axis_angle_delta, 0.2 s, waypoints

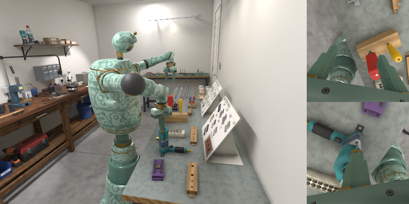R 318 -221 171, 0 0 -100, -82 -57 0, 0. L 333 406 325, 0 0 -100, 81 -59 1, 68. Base. Camera 419 -1145 613, -15 94 -29, 99 14 -4

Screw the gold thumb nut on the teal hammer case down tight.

right position: 0.1 0.2 -1.2; rotation: -0.01 -0.01 -1.00 7.4
left position: 0.2 0.0 0.0; rotation: -0.45 0.90 0.02 0.1
base: 0.0 0.0 0.0
